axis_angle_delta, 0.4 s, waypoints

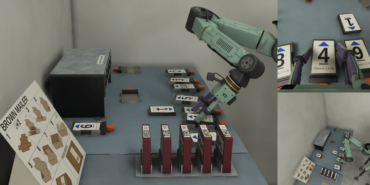R 532 279 44, 67 7 -74, 11 -99 1, 69. Base. Camera 437 1551 549, 23 -92 -32, -97 -24 0

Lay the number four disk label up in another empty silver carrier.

position: -0.1 0.0 -1.3; rotation: -0.02 1.00 -0.01 2.7; gripper: 6.0
base: 0.0 0.0 0.0
